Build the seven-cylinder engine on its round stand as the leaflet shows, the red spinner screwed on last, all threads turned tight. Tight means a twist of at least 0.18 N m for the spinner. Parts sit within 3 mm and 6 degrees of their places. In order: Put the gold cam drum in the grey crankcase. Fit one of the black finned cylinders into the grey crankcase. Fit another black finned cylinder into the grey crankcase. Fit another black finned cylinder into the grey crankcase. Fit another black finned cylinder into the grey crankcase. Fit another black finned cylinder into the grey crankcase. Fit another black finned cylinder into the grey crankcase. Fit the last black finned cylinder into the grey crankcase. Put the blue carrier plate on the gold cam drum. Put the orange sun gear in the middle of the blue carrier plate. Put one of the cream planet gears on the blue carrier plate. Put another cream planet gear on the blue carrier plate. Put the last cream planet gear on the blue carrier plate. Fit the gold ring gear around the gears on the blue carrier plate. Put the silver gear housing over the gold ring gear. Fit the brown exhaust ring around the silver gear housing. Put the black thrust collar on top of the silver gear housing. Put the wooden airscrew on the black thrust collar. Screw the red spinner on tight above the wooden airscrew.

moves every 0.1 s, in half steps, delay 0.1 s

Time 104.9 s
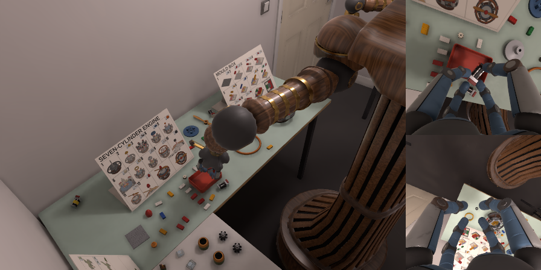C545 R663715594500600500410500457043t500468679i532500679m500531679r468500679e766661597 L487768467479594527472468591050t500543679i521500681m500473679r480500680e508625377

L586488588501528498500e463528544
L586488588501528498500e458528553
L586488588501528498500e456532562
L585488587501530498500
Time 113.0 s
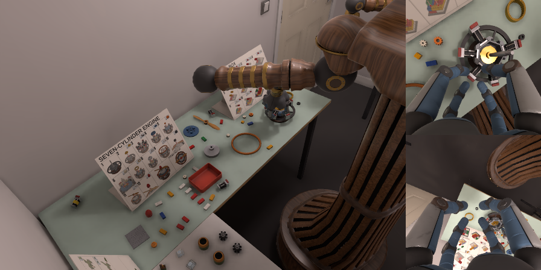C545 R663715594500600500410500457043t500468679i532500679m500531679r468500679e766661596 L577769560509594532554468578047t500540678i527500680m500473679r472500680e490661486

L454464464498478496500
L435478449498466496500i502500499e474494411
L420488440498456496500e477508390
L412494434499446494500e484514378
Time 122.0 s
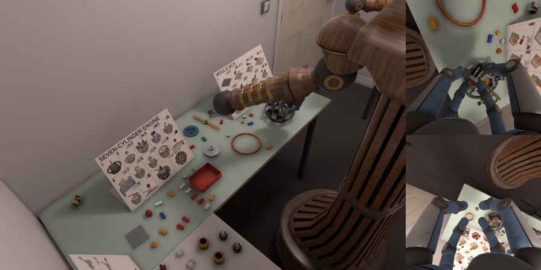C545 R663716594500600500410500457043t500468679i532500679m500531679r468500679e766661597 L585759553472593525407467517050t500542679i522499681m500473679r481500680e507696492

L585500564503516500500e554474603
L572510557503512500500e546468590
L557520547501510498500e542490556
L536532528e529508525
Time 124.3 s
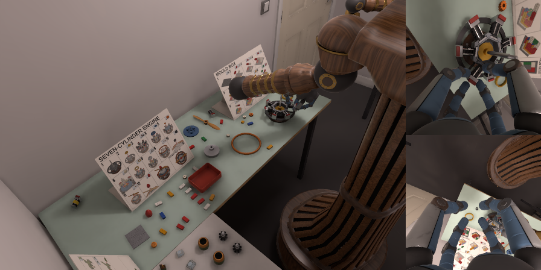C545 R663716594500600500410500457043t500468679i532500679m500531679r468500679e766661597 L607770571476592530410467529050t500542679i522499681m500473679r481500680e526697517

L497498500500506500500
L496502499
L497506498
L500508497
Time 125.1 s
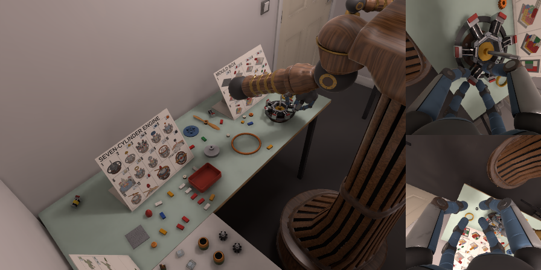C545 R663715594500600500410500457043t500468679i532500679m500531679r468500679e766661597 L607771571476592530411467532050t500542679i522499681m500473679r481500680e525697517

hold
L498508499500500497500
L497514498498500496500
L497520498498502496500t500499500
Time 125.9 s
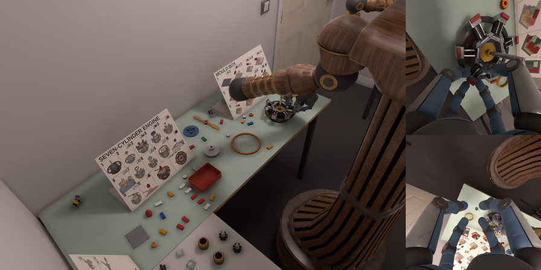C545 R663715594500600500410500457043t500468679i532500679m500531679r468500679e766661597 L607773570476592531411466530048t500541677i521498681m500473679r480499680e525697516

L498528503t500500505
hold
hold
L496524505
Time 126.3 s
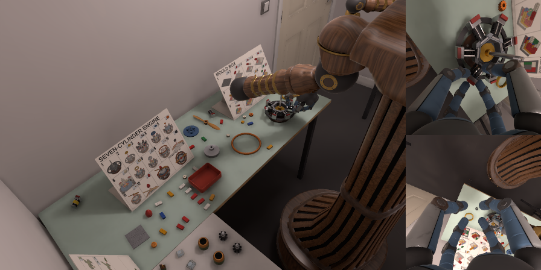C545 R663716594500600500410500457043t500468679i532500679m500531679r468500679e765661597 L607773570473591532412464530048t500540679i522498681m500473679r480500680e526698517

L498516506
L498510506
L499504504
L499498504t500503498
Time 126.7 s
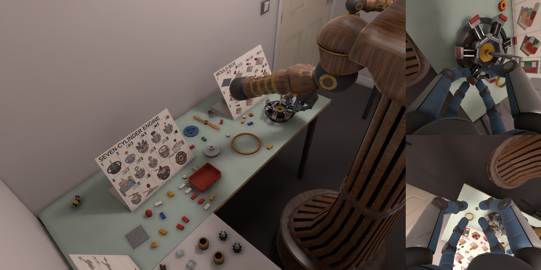C545 R663716594500600500410500457043t500468679i532500679m500531679r468500679e765661597 L607772570474592531411465530048t500540680i522498682m500473679r481500680e526697517

L499494502t500506497
L499490502t500508497
L498486499t500506498
L499486494t500499500
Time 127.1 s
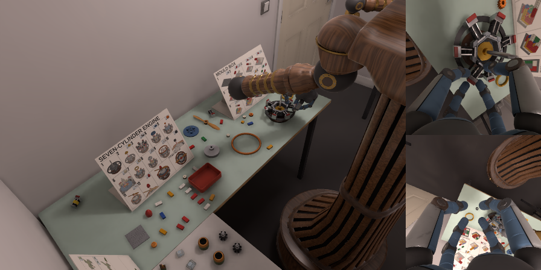C545 R663716595500600500410500457043t500468679i532500679m500531679r468500679e766661597 L607770571477593530411468532054t500547678i522499681m500473679r480500680e525697517

L501488496498500499500t500496501
L500492500494498501500
L499496502491496505500
L500498500487494507500
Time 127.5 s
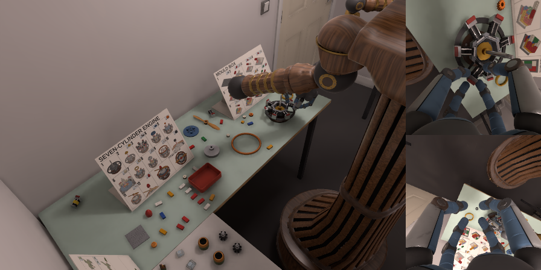C545 R663715594500600500410500457043t500468679i532500679m500531679r468500679e766661597 L606768571477594527411468532052t500544678i522499681m500473679r480500680e525696517

L503498500485494506500
L503500500485494506500e527488531
L500500500487494507500e524480534
L500500500491496505500e517476531
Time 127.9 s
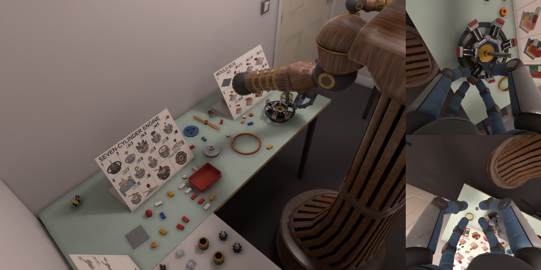C545 R663715595500600500410500457043t500468679i532500679m500531679r468500679e766661597 L607768571471594515411467532051t500544678i522499681m500473679r480500680e530695522

L501500498495498503500e510478523
L500498497e506486512
hold
hold
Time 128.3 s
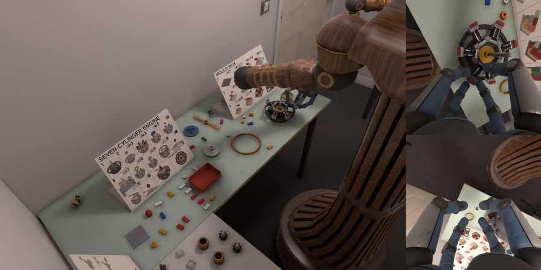C545 R663715594500600500410500457043t500468679i532500679m500531679r468500679e766661597 L607768571468594511411466531051t500544678i522499681m500473679r480500680e532690527

hold
hold
L498500499496500499500e499490507
L500498500492502497500e499478514
L499498502488504496500e496472515
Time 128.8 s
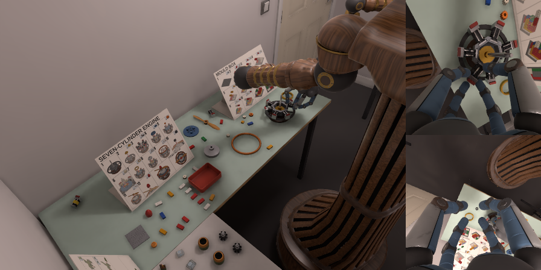C545 R663715594500600500410500457043t500468679i532500679m500531679r468500679e766661597 L607769571468594510411467532051t500543678i522499681m500473679r480500680e532690528

L497498500485504496500e500474516
L499496502485506496500
L500496500487506495500
L500498500491504495500
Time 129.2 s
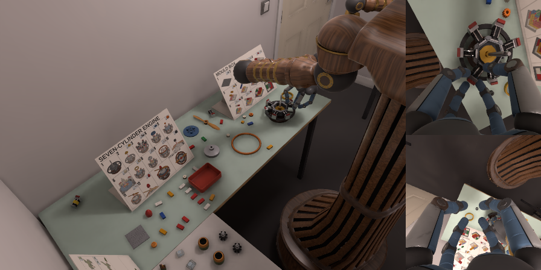C545 R663716595500600500410500457043t500468679i532500679m500531679r468500679e766661597 L607768572471596502412473538051t500543678i522499681m500473679r480500680e532684531

L498498499494502498500
hold
hold
hold
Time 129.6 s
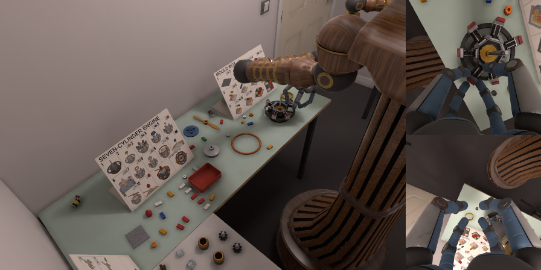C545 R663715594500600500410500457043t500468679i532500679m500531679r468500679e766661597 L607768572473596497412477541051t500543678i522499681m500473679r480500680e532684531

L499500494
L499502494501502498500
L499506494
L498506496
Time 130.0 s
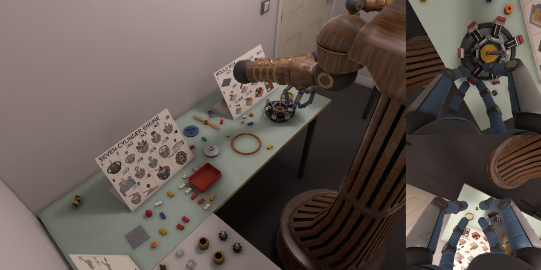C545 R663716594500600500410500457043t500468679i532500679m500531679r468500679e766661597 L607769571474596497412477542051t500543678i522499681m500473679r480500680e532685530

L500508497
L500510497
L500508497
hold
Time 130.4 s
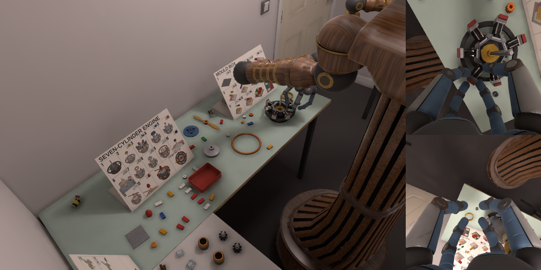C545 R663716594500600500410500457043t500468679i532500679m500531679r468500679e766661597 L607771571474596497412477542051t500543678i522499681m500473679r480500680e532686530

L500500497
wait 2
L500504497500500497500
L500510497
L498516496500500497500
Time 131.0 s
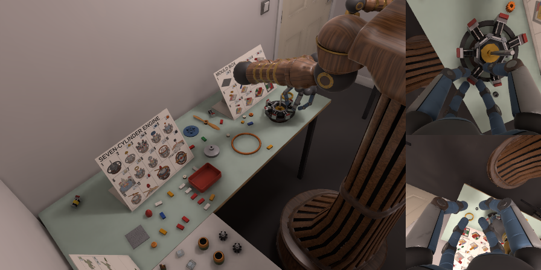C545 R663716594500600500410500457043t500468679i532500679m500531679r468500679e766661597 L607772571475597497412478542051t500543678i522499681m500473679r480500680e532686529

L500516497500500497500
L500514497
L500510497502500501500
L500506497t500498501
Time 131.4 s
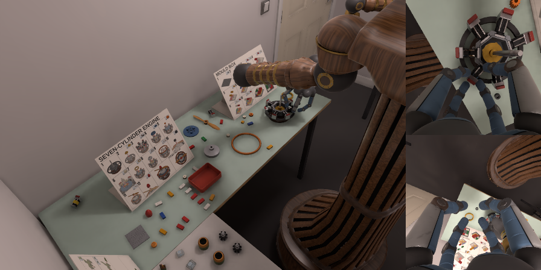C545 R663715594500600500410500457043t500468679i532500679m500531679r468500679e766661597 L607775571476597497412479542051t500543678i522500681m500473679r480500680e532688528

Lt500496501
Lt500494501
Lt500494501
Lt500494500i506500500r494500500
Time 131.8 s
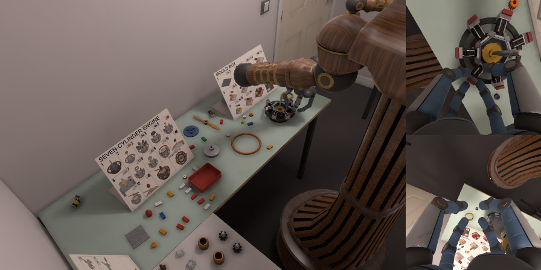C545 R663716594500600500410500457043t500468679i532500679m500531679r468500679e766661597 L606775571474597498412477542050t500542679i522499681m500473679r480500680e532688529

Lt500495499i506501500
Lt500496497i506501500r494501500
Lt500497496i505501500r493501500
Lt500499496i501500501r496500501
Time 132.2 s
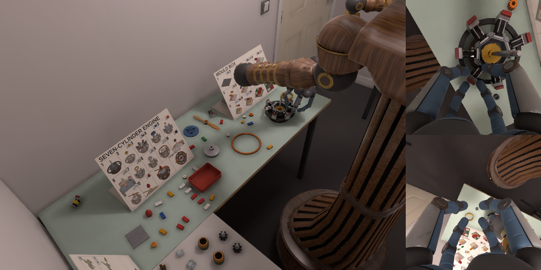C545 R663716594500600500410500457043t500468679i532500679m500531679r468500679e766661597 L606775572474596498412477542049t500541680i527500681m500473679r475500680e532688529

Lt500500497r498500501
Lt500500499i498500500
Lt500500502r501500500
Lt500499504
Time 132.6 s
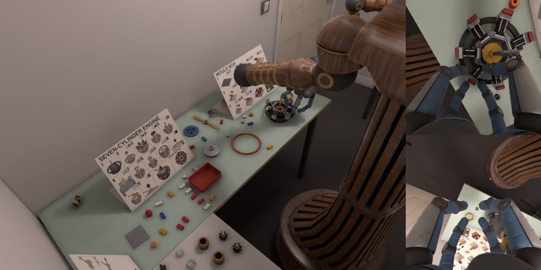C545 R663716594500600500410500457043t500468679i532500679m500531679r468500679e766661597 L606776571474597498412478542050t500542676i528500682m500473679r472500681e532688529

Lt500496504
Lt500495503
Lt500497503
Lt500500501
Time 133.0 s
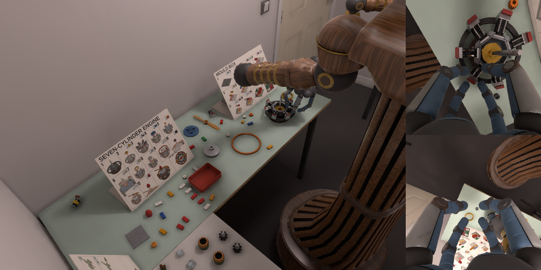C545 R663715594500600500410500457043t500468679i532500679m500531679r468500679e766661597 L607775572474597498412477542048t500540680i527500681m500473679r472500681e532688529

L501506496t500503499
L501492496t500506497
L500470497t500508497
L500442500t500503498i501500499r500500499e493470509
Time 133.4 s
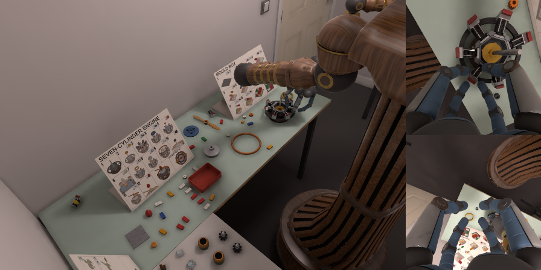C545 R663716595500600500410500457043t500468679i532500679m500531679r468500679e766661597 L607774571474597498412477542050t500542680i527500681m500473679r472500681e532687529

L503422500t500499500i502500499r499500499
L492404504498496499500t500496501i504500499
L474396507498492496500i503500499r498500499
L445398515498490493500
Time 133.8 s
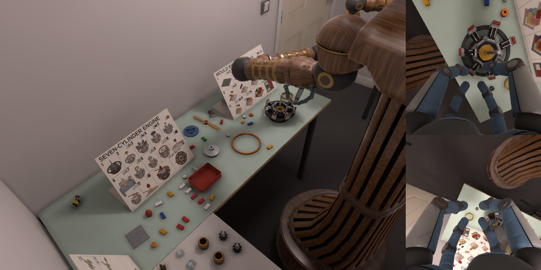C545 R663715594500600500410500457043t500468679i532500679m500531679r468500679e766661597 L606758572476597497411479541052t500544678i528500680m500473679r472500680e529680531

L420410521498488493500i500500499e442452470
L401428526498484493500e438458459
L391442529498484493500e439466452
L385454529499484492500e442472447
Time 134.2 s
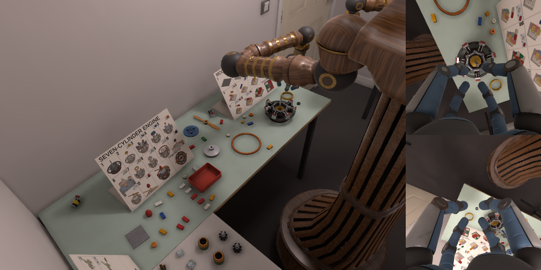C545 R663715594500600500410500457043t500468679i532500679m500531679r468500679e766661597 L591739577481598495407484533050t500543679i529500679m500473679r471500679e517671524

L384462528501482493500e441446449
L382470524501482493500e445446447
L377474521500482490500e452468442
L376476512501480488500e459488439
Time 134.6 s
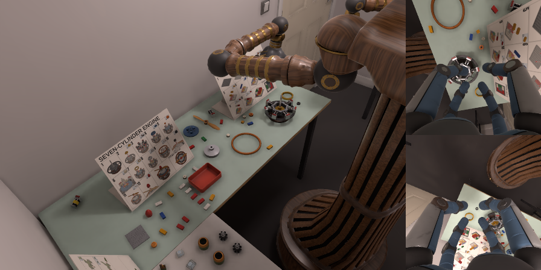C545 R663715594500600500410500457043t500468679i532500679m500531679r468500679e766661596 L566730584488599492403490521050t500543679i529500679m500473679r470500679e504661512

L376478502503480490500e461494436
L375480491502480491500e465500434
L376482479502480491500e467502431
L379484469505480491500e468502424
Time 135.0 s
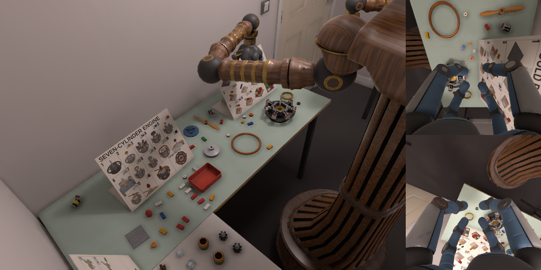C545 R663715594500600500410500457043t500468679i532500679m500531679r468500679e766661596 L538726585498600492400499505050t500543679i529500679m500473679r470500679e494659497

L382488459505480491500e471502421
L386490448505480491500e475506419
L387492440503482492500e479508417
L393496432503482492500e483508415
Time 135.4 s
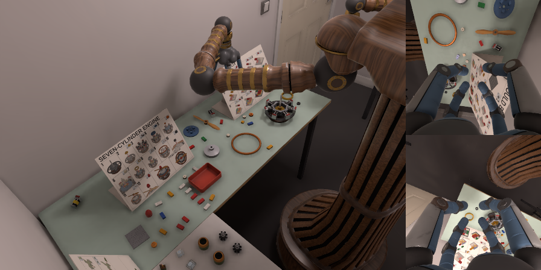C545 R663715594500600500410500457043t500468679i532500679m500531679r468500679e766661596 L512723577507600495401507490050t500543679i529500679m500473679r470500679e487660478

L397498427503482492500e487510416
L399508428503482492500e492512423
L402524433503484492500e498518435
L414554458505484494500e504532462
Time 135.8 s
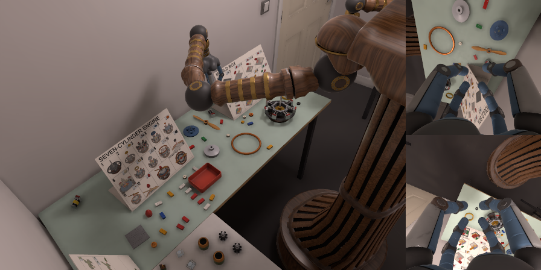C545 R663715594500600500410500457043t500468679i532500679m500531679r468500679e766661596 L489723562514599500404514477050t500543679i529500679m500473679r470500679e484662458

L433582488504484495500e511544493
L467596522502486497500e515550527
L500602551504490498500e519552550
L525600568503492500500
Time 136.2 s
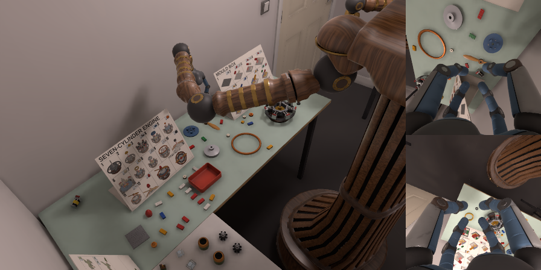C545 R663715594500600500410500457043t500468679i532500679m500531679r468500679e766661596 L474739559520598504408520467050t500543679i529500679m500473679r470500679e486671455

L536594574503494500500e530558575
L540586572
L538580565
L533570559
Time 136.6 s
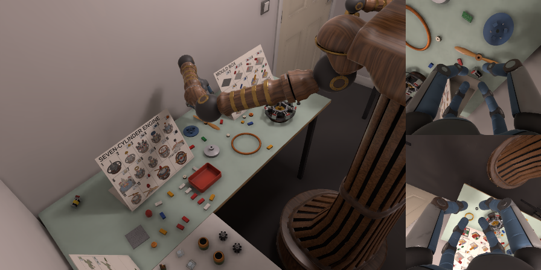C545 R663715594500600500410500457043t500468679i532500679m500531679r468500679e766661596 L480761574522597506410523463050t500543679i529500679m500473679r470500679e492682469

L530560552
L525548543
L521538534
L514526524
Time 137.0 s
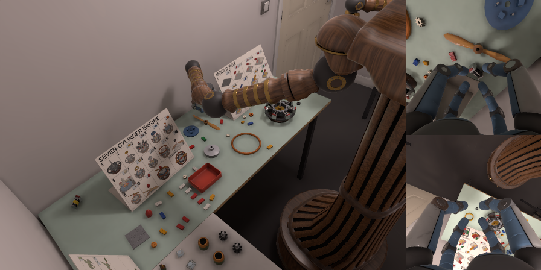C545 R663715594500600500410500457043t500468679i532500679m500531679r468500679e766661596 L486775585522597506410522463050t500543679i529500679m500473679r470500679e498688481

L509516515
L507508508
hold
L501500498
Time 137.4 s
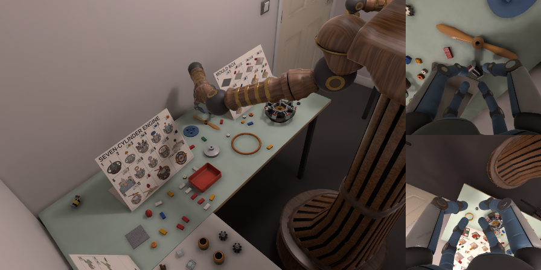C545 R663715594500600500410500457043t500468679i532500679m500531679r468500679e766661596 L488779589521598506410522463050t500543679i529500679m500473679r470500679e500690486

L501500498
hold
hold
hold
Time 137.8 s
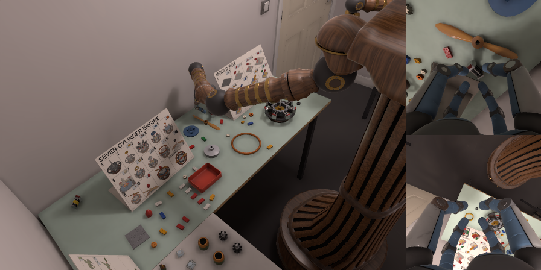C545 R663715594500600500410500457043t500468679i532500679m500531679r468500679e766661596 L488779590521598507410522463050t500543679i529500679m500473679r470500679e501690486

hold
hold
hold
L501498498
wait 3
Lt500491501i506500499m500506500r494500499
Lm500513493
Lt500489500i506500499m500513493r494500499
Lt500491499i507500500m500513493r493500500
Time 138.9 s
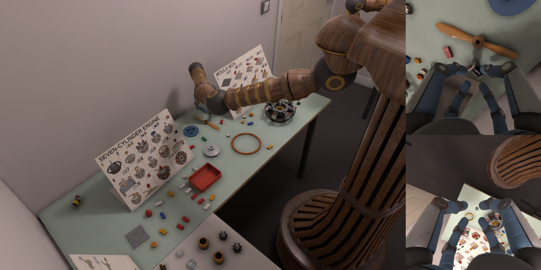C545 R663715594500600500410500457043t500468679i532500679m500531679r468500679e766661596 L488779590521598507410522463035t500535680i534500678m500481676r466500678e501690486

Li508500500m500512492r492500500
Li509500501m500512492r491500501
Li509500501m500512492r491500501
Lm500511491
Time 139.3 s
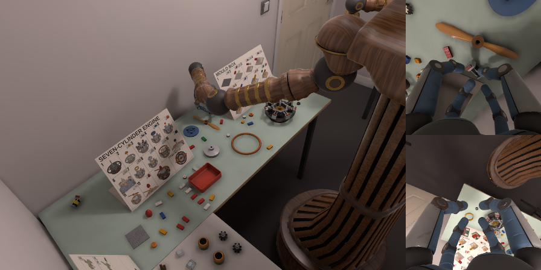C545 R663715594500600500410500457043t500468679i532500679m500531679r468500679e766661596 L488779590521598507410522463013t500527679i542500678m500495666r457500678e501690486

Lm500511491
Lm500510491
Lm500510490
Lm500509490
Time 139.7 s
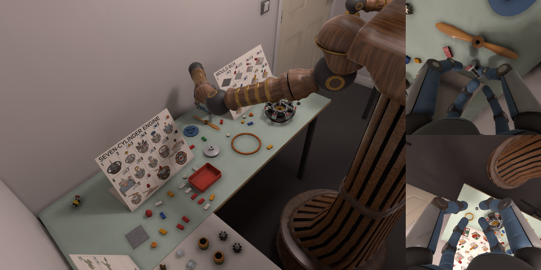C545 R663715594500600500410500457043t500468679i532500679m500531679r468500679e766661596 L488779590521598507410522463000t500527679i547500679m500508656r453500679e501690486

Lm500509490
Lm500508489
Lm500508489
Lm500507489
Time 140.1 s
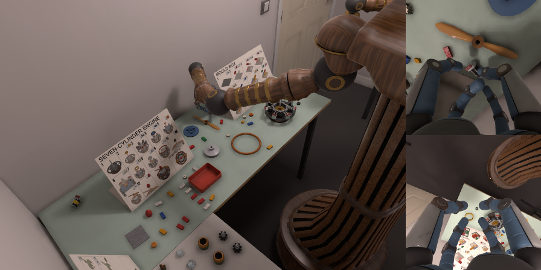C545 R663715594500600500410500457043t500468679i532500679m500531679r468500679e766661596 L488779590521598507410522463000t500527679i547500679m500518644r453500679e501690486

Lm500507489
Lm500506489
Lm500504491
Lm500502493
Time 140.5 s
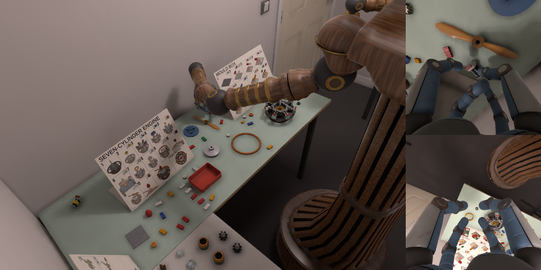C545 R663715594500600500410500457043t500468679i532500679m500531679r468500679e766661596 L488779590521598507410522463000t500527679i547500679m500526631r453500679e501690486

Lm500501494
Lm500500495
Lm500500495
Lm500500495
Lm500500495
Lm500500495
Lm500499496
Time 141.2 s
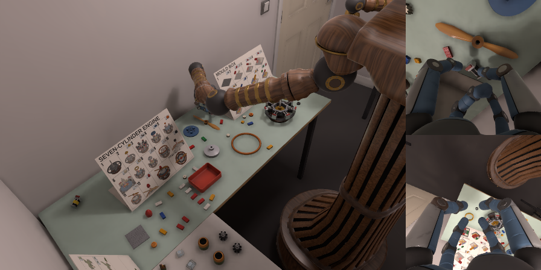C545 R663715594500600500410500457043t500468679i532500679m500531679r468500679e766661596 L488779590521598507410522463000t500527679i547500679m500527619r453500679e501690486

L502506497502500501500m500499496e499496507
L504514498m500499496
L502520497500500503500
L502524497500500503500m500500499
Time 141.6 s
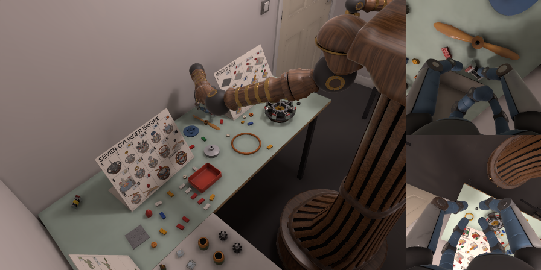C545 R663715594500600500410500457043t500468679i532500679m500531679r468500679e766661596 L489782590520598507409521463000t500527679i547500679m500526614r453500679e500690486

L501522498
L501518498
L501512498
L501506498
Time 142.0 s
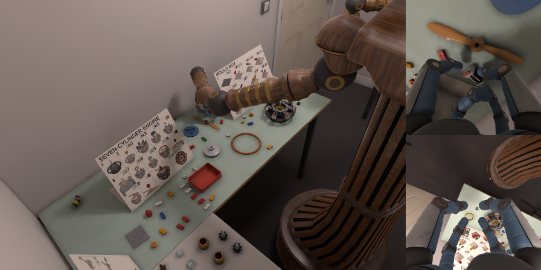C545 R663715594500600500410500457043t500468679i532500679m500531679r468500679e766661596 L489787590519598507409520463000t500527679i547500679m500526613r453500679e502692486

L501502498
hold
L500500497
hold
hold
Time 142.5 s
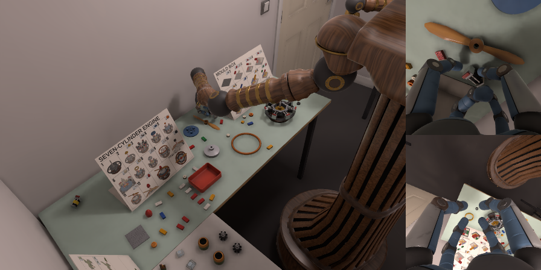C545 R663715594500600500410500457043t500468679i532500679m500531679r468500679e766661596 L488788590519598507409520463000t500527679i547500679m500526613r453500679e502692487

hold
Li494500501r506500501
hold
Li494500501r506500501
Li494500501r506500501
Li494500501r506500501
